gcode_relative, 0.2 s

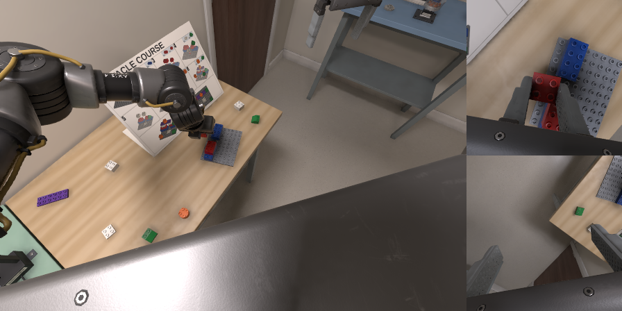R 508 -378 392, 0 0 -100, 0 100 0, 110. L 549 -25 84, 34 -15 -93, -38 -93 1, 30. Camera 113 -18 685, 46 -13 -88, -27 -96 0

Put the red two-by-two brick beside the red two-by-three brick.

T2 G91 G1 X9.7 Y-34.1 Z-11.0 A-0.3 B-1.0 C-4.0 S0.0
